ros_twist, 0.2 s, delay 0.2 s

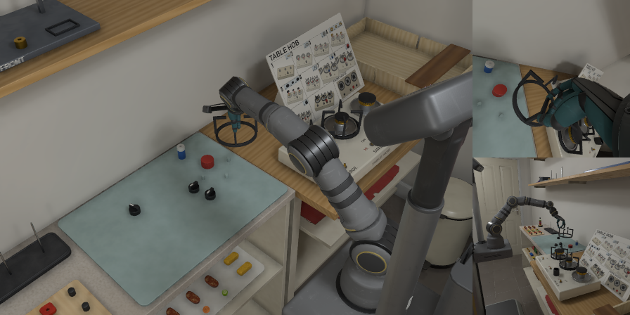R 607 -119 226, 0 0 -100, 62 -79 0, 18, tips 14 18 104, 18 65 106, 4 33 101. Base. Camera -235 726 1159, 53 -53 -66, -72 -69 -3

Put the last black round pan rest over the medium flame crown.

twist: {linear: {x: 0.001, y: 0.002, z: 0.000}, angular: {x: 0.00, y: 0.00, z: 0.00}}
gripper: {position: 0.002}
thumb: {thumb_x: 0.000, thumb_y: 0.000, thumb_z: 0.000}
index: {index_x: 0.000, index_y: 0.000, index_z: 0.000}
middle: {middle_x: 0.000, middle_y: 0.000, middle_z: 0.000}
cmd_vel: {linear: {x: -0.107, y: -0.308}, angular: {z: -0.01}}
